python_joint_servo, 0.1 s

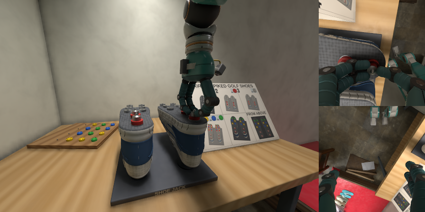R joints 106 60 -48 105 110 -115 -14, 412 -151 347, 0 0 -100, 1 100 0, 126, tips 0 -75 146, 12 74 147, -12 74 147. L joints 154 -20 147 116 73 71 -169, 419 194 179, -1 0 -100, -46 -89 0, 10, tips 0 17 130, 12 -11 131, -12 -10 131. Torso joints 455. Base. Head 46 11. Camera 171 67 255, 68 70 -19, 72 -70 0
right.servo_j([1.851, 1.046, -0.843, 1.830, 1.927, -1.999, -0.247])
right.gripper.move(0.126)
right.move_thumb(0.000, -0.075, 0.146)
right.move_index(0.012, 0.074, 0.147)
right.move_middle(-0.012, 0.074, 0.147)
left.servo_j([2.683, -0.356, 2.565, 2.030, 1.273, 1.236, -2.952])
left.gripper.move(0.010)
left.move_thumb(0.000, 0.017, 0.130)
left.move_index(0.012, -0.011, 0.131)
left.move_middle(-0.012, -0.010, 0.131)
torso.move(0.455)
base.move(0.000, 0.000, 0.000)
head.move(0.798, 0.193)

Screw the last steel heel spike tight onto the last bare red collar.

right.servo_j([1.851, 1.046, -0.843, 1.829, 1.926, -1.999, -0.248])
left.servo_j([2.680, -0.365, 2.553, 2.027, 1.277, 1.248, -2.858])
left.gripper.move(0.012)
left.move_thumb(0.000, 0.018, 0.130)
left.move_index(0.012, -0.013, 0.131)
left.move_middle(-0.012, -0.012, 0.131)
